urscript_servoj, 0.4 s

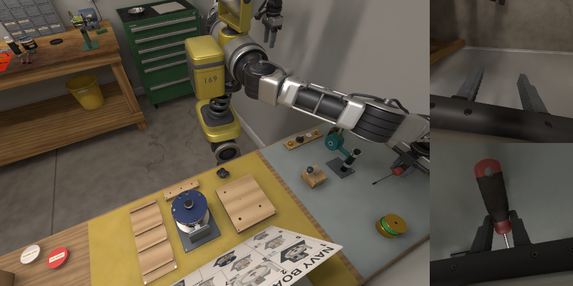R joints 94 59 -118 63 -76 66 -7, 504 -478 53, 5 1 -100, 14 -99 0, 27. L joints 127 65 -107 132 113 -92 66, 304 229 250, 0 0 -100, 0 100 0, 55. Torso joints 471. Base. Camera -205 -711 692, 14 65 -75, 96 -26 -5
servoj([1.6363, 1.0217, -2.0556, 1.0996, -1.3274, 1.1527, -0.1139]) # right
rq_move(193) # right
servoj([2.2166, 1.1263, -1.8660, 2.3080, 1.9666, -1.6136, 1.1515]) # left
rq_move(128) # left
set_torso([0.471])
set_base([0.000, 0.000, 0.0000])

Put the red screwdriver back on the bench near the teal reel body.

servoj([1.5331, 0.9846, -2.0481, 1.0464, -1.3143, 1.0624, -0.1331]) # right
rq_move(255) # right
set_base([0.000, 0.000, 0.0001])
